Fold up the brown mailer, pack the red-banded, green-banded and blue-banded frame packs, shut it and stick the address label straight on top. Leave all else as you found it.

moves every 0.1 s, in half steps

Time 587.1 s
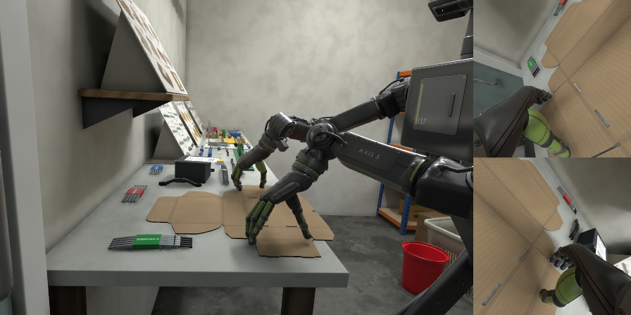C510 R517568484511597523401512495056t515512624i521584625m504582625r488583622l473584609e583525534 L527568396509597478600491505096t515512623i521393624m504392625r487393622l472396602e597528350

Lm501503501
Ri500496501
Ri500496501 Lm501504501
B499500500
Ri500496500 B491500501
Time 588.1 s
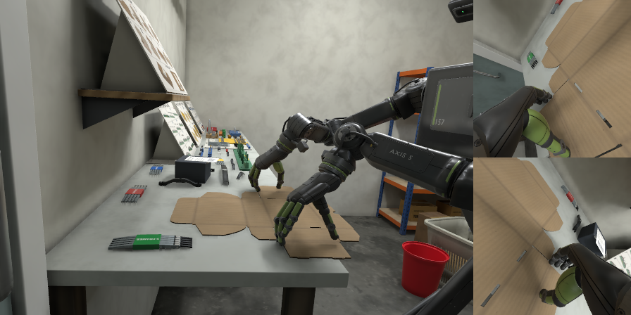C510 R530568484511597523401512495053t515512624i521578626m504582625r488582622l473584609e594526535 L540567396510597478599491505096t515512623i521395625m504398626r487393622l472396602e608529349

Li500499500m500497500 B495517500
Ri501502500 Lm500497500 B494519501
Ri502506500 Lm500498500 B496512501
Ri502507500
Ri501506501 Li499499500m499500500
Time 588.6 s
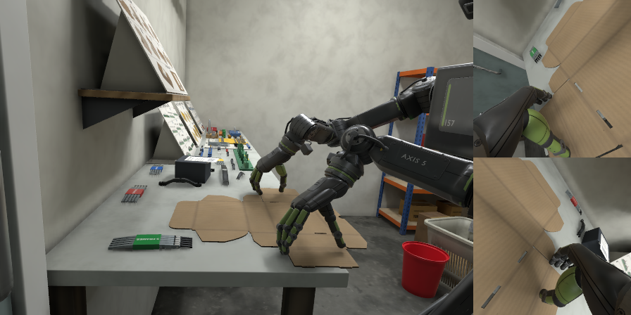C510 R531568476511597524401513494053t515512624i521578625m504582625r488582622l473584609e596525528 L541568388509597479599491505096t515512623i521395624m504393625r487393622l472396602e610528343

Ri501505501 Lm499501500
Ri500507501 L503502505
hold
Ri500507500 Li502500500
R503504503i500507500 Lm501501501
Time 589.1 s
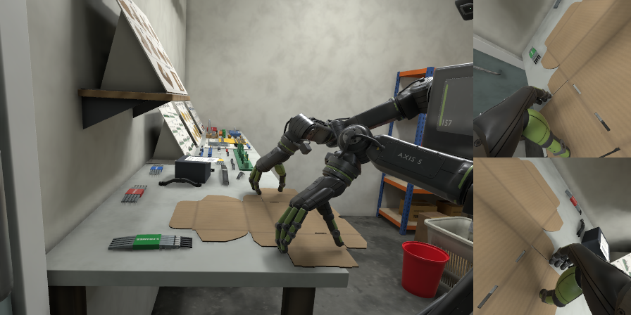C510 R530568477511597523401513494054t515512624i521580625m504582625r488582622l473584609e596525528 L541568390510597478599491505096t515512623i521393624m504393625r487393622l472396602e610528343

Ri500508500
hold
R502498501500500500500 L502498501500500500500m501502501
R499494502i500507501 L499496502
R492468504498500499500 L498474506502500501500i501501500
R487436508494502498500 L498448512506500502500i500501500m500501500
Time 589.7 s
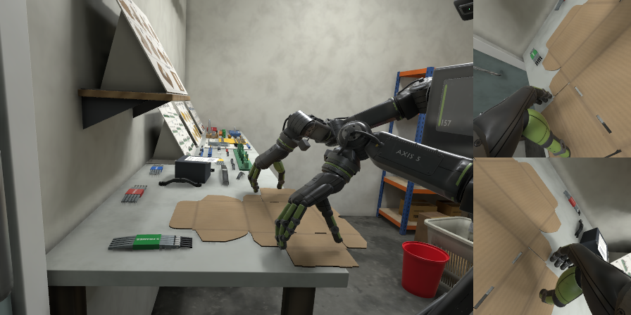C510 R529564477512597522401513494058t515512624i521588626m504582625r488582622l473584609e595524528 L540564390509597479600492505096t515512623i522395624m505395626r487393622l472396602e610528343

R481438506484504497500i500496500 L511454542515500505500m500499499
R479466506474506496500i500494500 L528478575527500507500i499499500
R477488505468508494500 L539496593531498508500
R475494504466510493500 L540498595531498508500
R476496503466508493500 L540500595531498508500e510534528
